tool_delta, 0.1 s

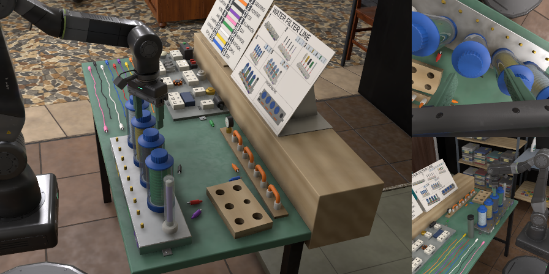R -142 720 1153, 0 100 0, -76 0 65, 72. Base. Camera 957, 1 56 83, 100 -2 0

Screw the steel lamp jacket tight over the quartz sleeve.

R479528496500500476500 B500500500
